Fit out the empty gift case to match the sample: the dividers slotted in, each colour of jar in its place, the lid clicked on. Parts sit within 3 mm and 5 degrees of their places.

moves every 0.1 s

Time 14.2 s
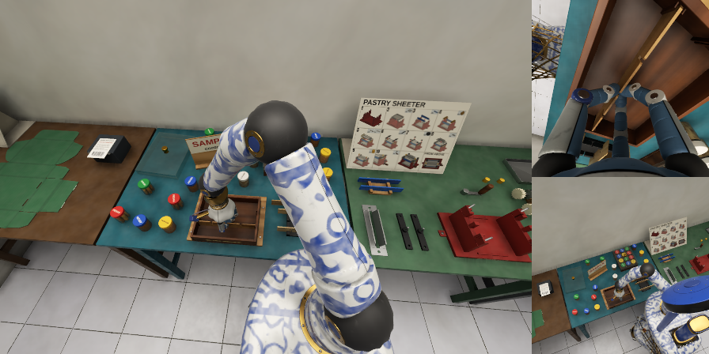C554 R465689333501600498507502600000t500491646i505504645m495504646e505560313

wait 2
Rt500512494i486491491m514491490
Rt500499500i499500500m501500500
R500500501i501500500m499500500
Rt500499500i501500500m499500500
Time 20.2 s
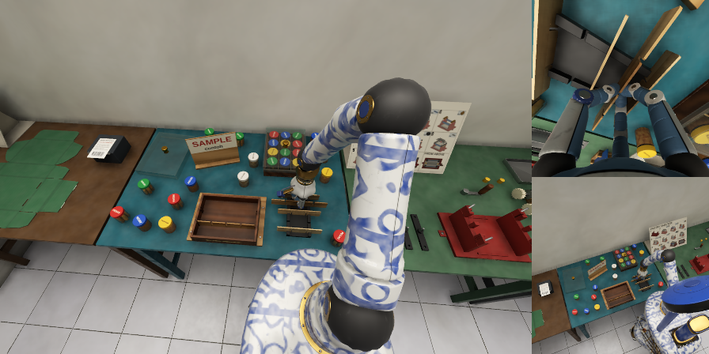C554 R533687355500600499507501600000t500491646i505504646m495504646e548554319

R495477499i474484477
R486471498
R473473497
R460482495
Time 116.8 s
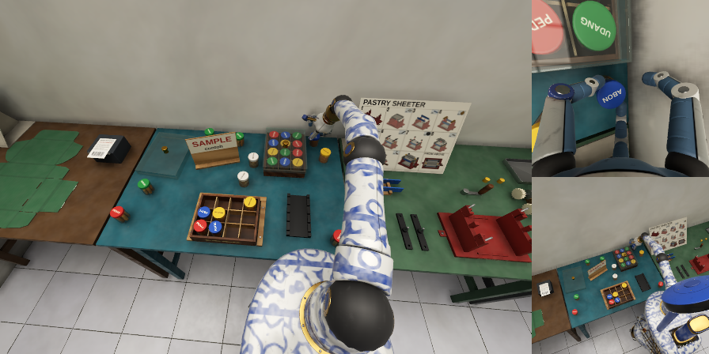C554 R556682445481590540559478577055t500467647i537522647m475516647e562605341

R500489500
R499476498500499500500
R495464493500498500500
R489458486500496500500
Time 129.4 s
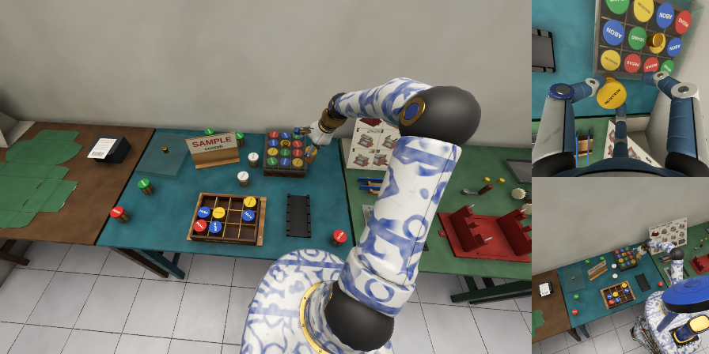C554 R540659397481595525540484590055t500467647i538521647m474516647e564554315

R460492463
R459494462499499500500
R459495462499498500500
R460496463
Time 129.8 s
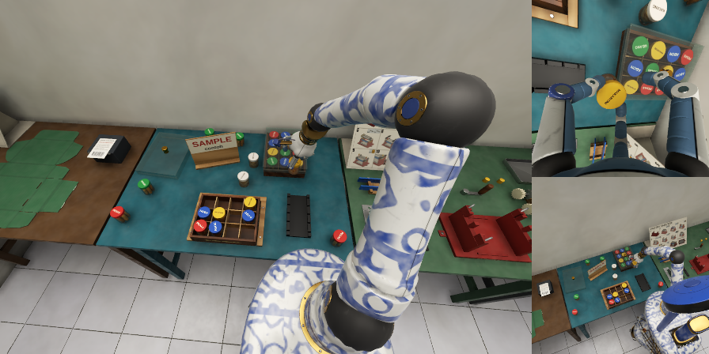C554 R523656380481595525539484591055t500467647i538521647m474516647e554544306

R460498463
R459499462499499501500
R459500462500498501500
R460502462
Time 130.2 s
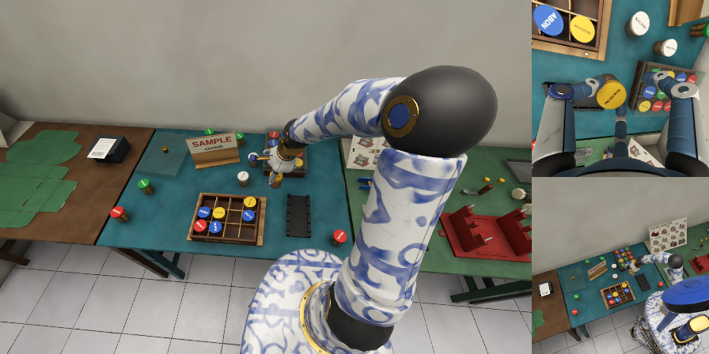C554 R506655364480595525537484591055t500467647i538521647m474516647e544539297

R460503462499499500500
R459503462499498500500
R460505462
R460506462
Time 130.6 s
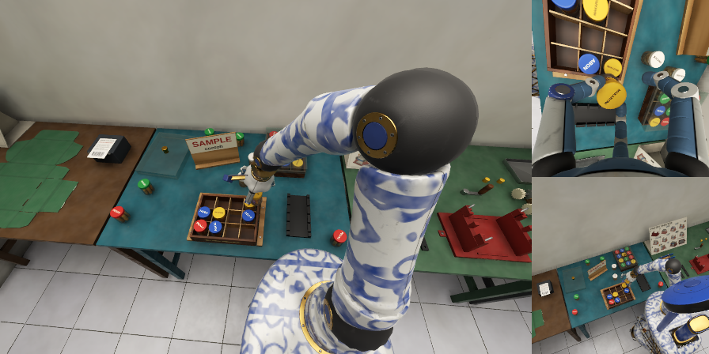C554 R489657347480595524536484592055t500467647i538521647m474516647e533536291

R462507464499499500500
R464508466
R470509471500499501500
R476509477
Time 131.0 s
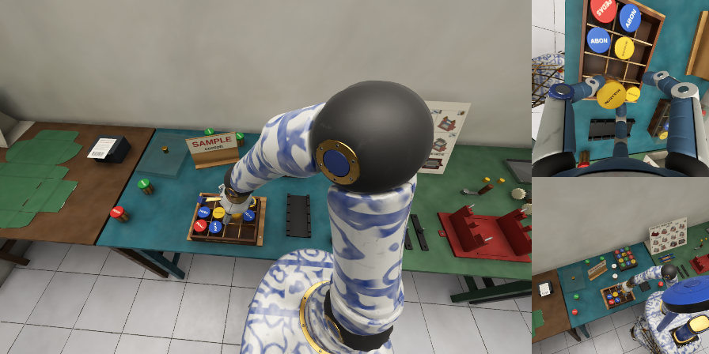C554 R474661333479595524535485592055t500467647i538521647m474516647e523536286

R484509484500499500500
R490509490
R495506495
hold
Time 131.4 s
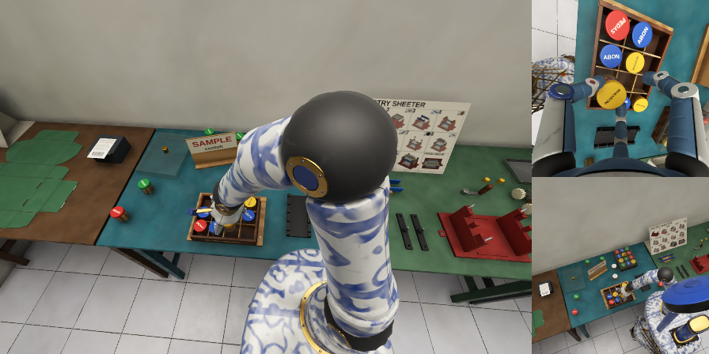C554 R469664327479595523534485593055t500467647i538521647m474516647e517537285

hold
hold
hold
R502501502498500501500
R503505503497500501500
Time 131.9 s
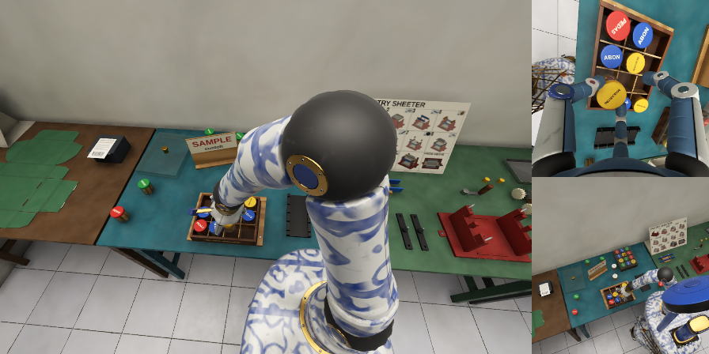C554 R469664328479595522534486593055t500467647i538521647m474516647e518537286

R503515503
R501523500
R500527499
R500527500
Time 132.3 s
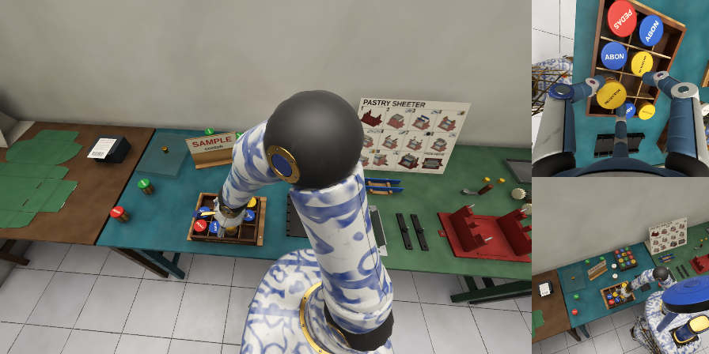C554 R470673328478595521534488593055t500467647i538521647m474516647e511542291

R500522500
R500515500
R501507499
hold
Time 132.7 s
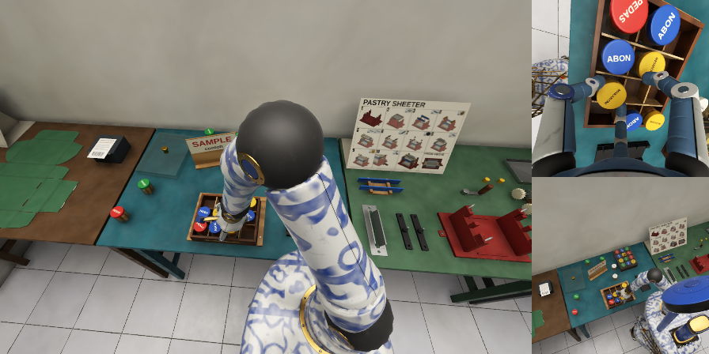C554 R470680328478595521534487593055t500467647i538521647m474516647e505546293

hold
hold
R500500500
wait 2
R499501500
R498503500
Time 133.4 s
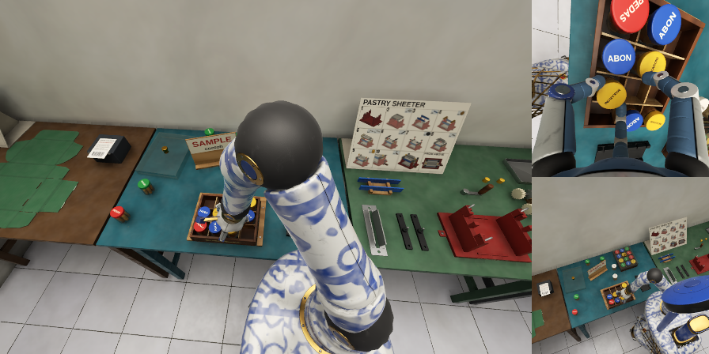C554 R469681328478595521534487593055t500467647i538521647m474516647e504546293

hold
hold
hold
Rt500501500m501499500
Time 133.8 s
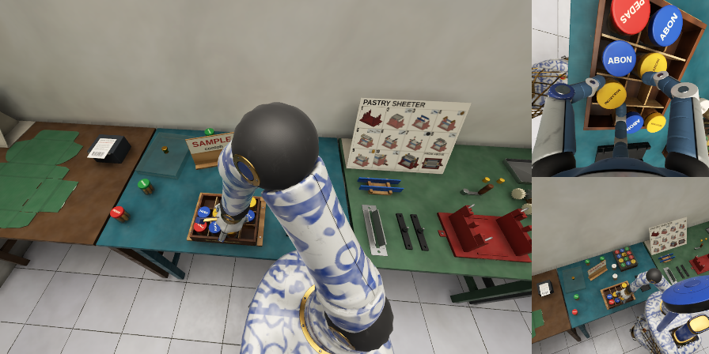C554 R469681328478595521534487593055t500467647i538521647m474516647e504546294

Rt500501500m501500500
Rt500499500i501501500m499500500
Rt500498500i502501500m499500500
R500499500t500498500i503502500m498500500
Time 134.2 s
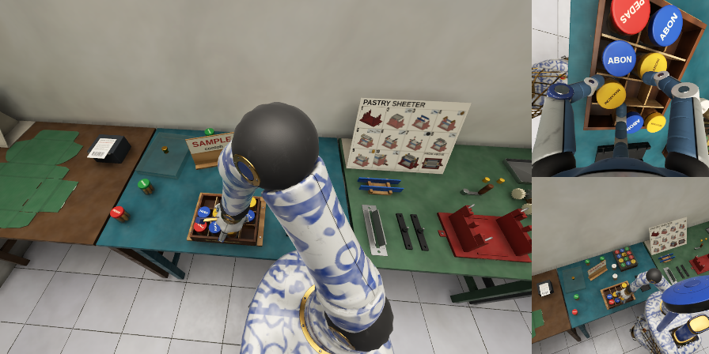C554 R469681328478595521535487593058t500465647i538522647m473518648e504546294

R500498500t500497500i503502500m497501500
R501497500t500492499i506504500m490505499
R501497500i504502500
R500496500i501501500m493503499
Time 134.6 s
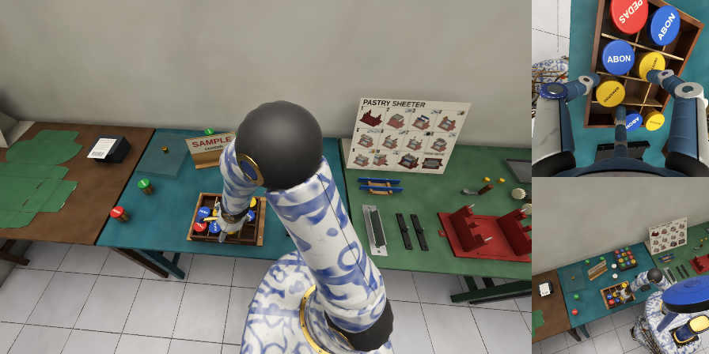C554 R469680328478595521535487593073t500458647i543525647m465521647e505546293

R500493500i498499500
R500485501i497498500
R503477503500501500500i496498500
R510470510500503501500i496498500
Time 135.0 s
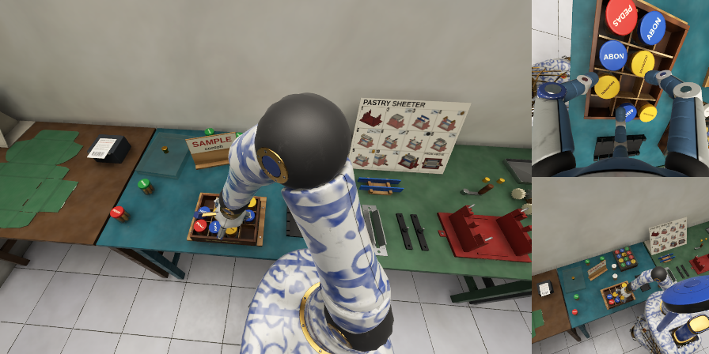C554 R470672329478595521535487593072t500457646i540523647m463522647e511542291

R518465519500504501500
R527467528500505500500i498499500
R532473534501506500500e538492501
R535478537501507500500
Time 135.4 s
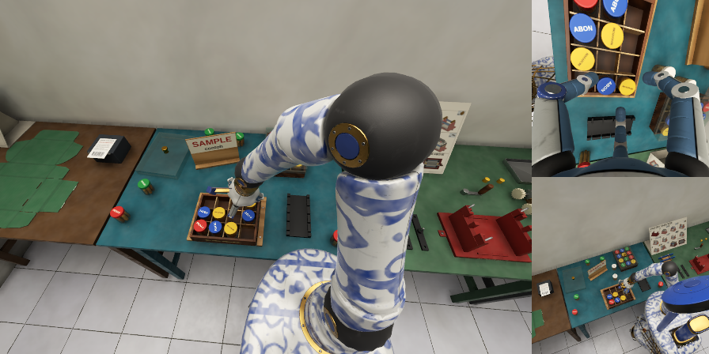C554 R482659342480595524543487589070t500457646i538522647m463522647e528537291

R537481538501507500500
R537485538501507500500
R538487539501506500500
R538488540501506500500
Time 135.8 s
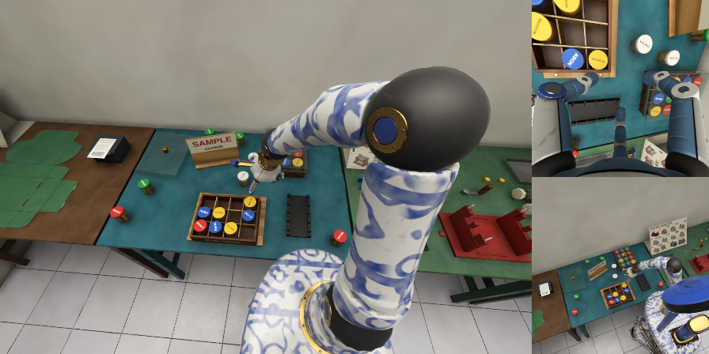C554 R498653359482595527551486585070t500457646i538522647m463522647e538536292

R538489540501507500500
R539491539501507500500
R539492539501507500500
R539493539501507500500
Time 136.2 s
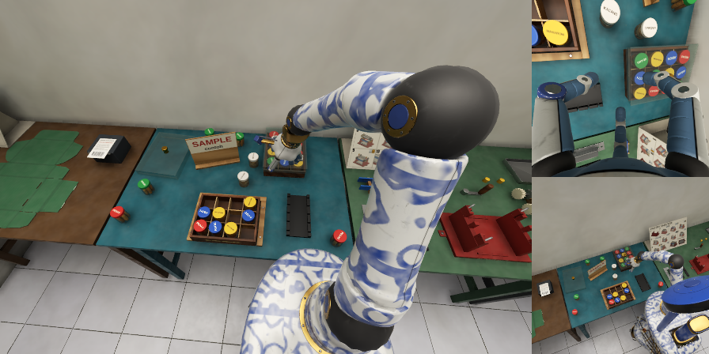C554 R514649376484594529560486579070t500457646i538522647m463522647e545539298

R538494539501507499500
R538494540502507499500
R538495540502507500500
R538496539501507500500
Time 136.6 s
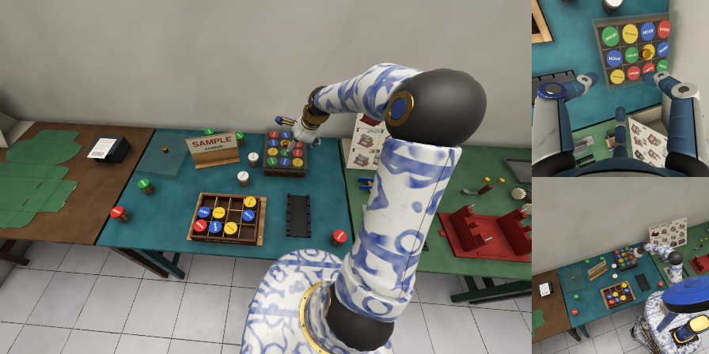C554 R530646394487594532567485572070t500457646i538522647m463522647e551544306

R538496538501507500500
R534497534502505500500
R530498530502504499500
R524498524501504499500e511514514
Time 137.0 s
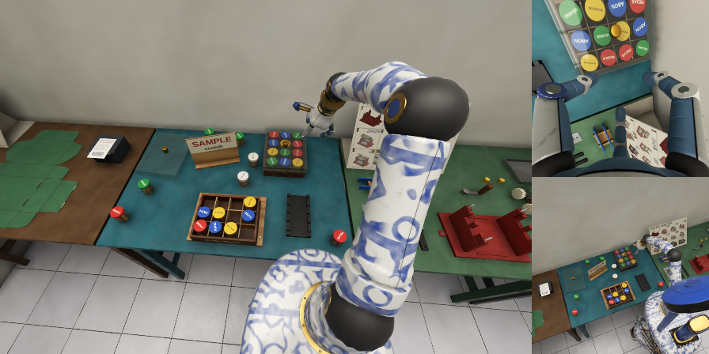C554 R544645408490594533572484567070t500457646i538522647m463522647e556551314

R517498519e510512510
R510499510501501500500e504507505
R503500503e500501501
hold
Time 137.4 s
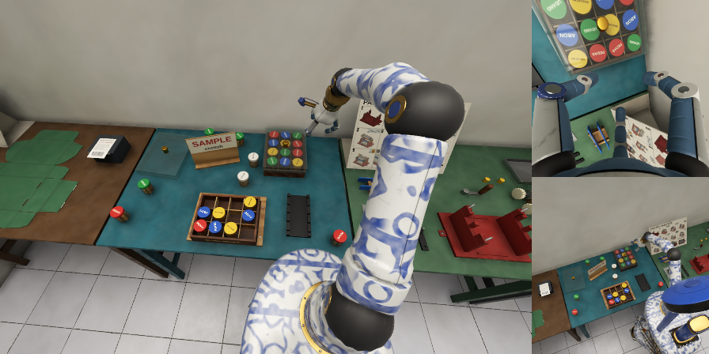C554 R548645412490593534573484566070t500457646i538522647m463522647e559554317

hold
hold
B500503500
B500509500
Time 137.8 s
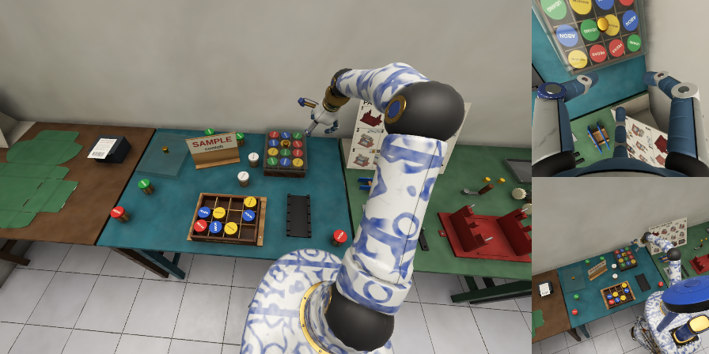C554 R548645412490593534573484566070t500457646i538522647m463522647e558554317

B500515500
B500521500
B500527500
B500532500
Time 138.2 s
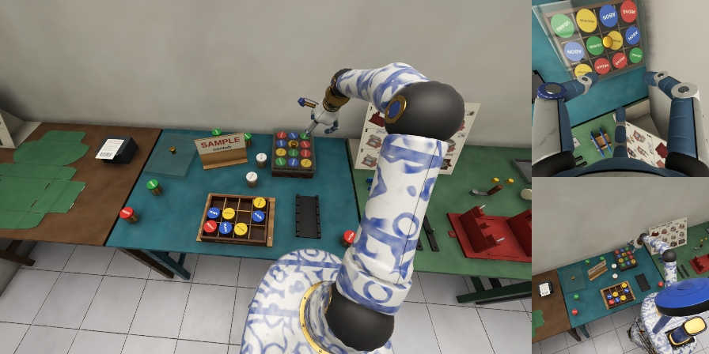C554 R548645412490593534573484566070t500457646i538522647m463522647e560554317

B501537500
B501541499
B500545499
B500549500
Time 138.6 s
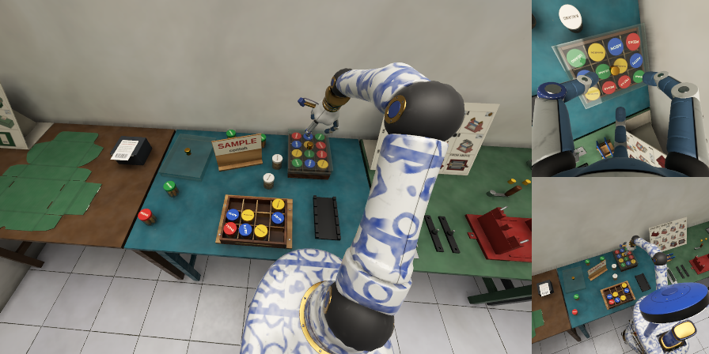C554 R548645412490593534573484566070t500457646i538522647m463522647e561554317

B500552500
B500554500
B501555500
B501556500
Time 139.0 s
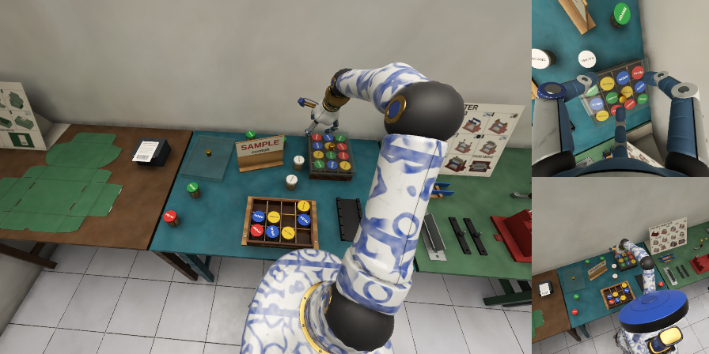C554 R548645412490593534573484566070t500457646i538522647m463522647e561554317

B500556499
B500556499
B501554500
B501552500
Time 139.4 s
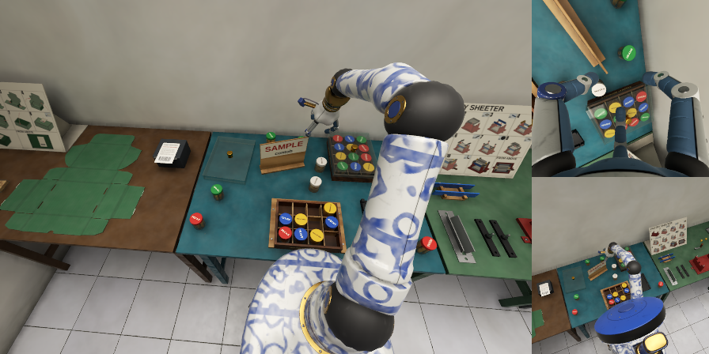C554 R548645412490593534573484566070t500457646i538522647m463522647e562554316

B500550500
B500547499
B500542499
B500538500
